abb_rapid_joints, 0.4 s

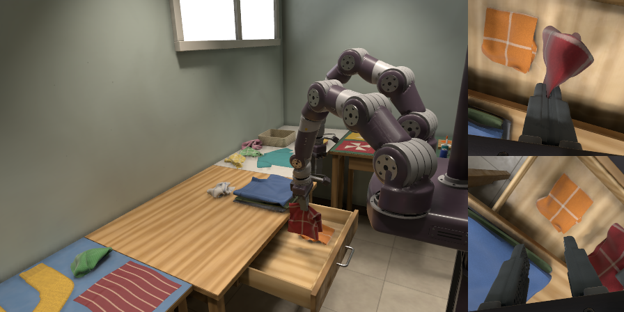R joints 14 28 25 101 1 26 -65, 425 -278 967, 0 1 -100, -77 64 1, 40. L joints -35 51 17 90 35 17 1, 405 -98 881, 0 -21 -98, 1 98 -21, 3. Torso joints 789. Base. Camera 16 960 1485, 53 -79 -32, -84 -54 -7
T_ROB_R: MoveAbsJ [13.8,28.4,24.7,100.6,0.5,26.3,-64.7], vmax, fine, tool0;
T_ROB_R: g_MoveTo 40.2;
T_ROB_L: MoveAbsJ [-34.8,51.1,17.0,90.1,35.4,17.4,0.8], vmax, fine, tool0;
T_ROB_L: g_MoveTo 3.2;
Set_torso [788.9];
Set_base [0.0,0.0,0.0];

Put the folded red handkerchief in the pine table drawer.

T_ROB_R: MoveAbsJ [13.8,28.4,24.8,100.6,0.6,26.3,-64.7], vmax, fine, tool0;
T_ROB_L: MoveAbsJ [-36.5,52.7,28.2,78.7,58.0,16.5,-19.5], vmax, fine, tool0;
T_ROB_L: g_MoveTo 5.3;
Set_base [-0.1,0.0,0.0];
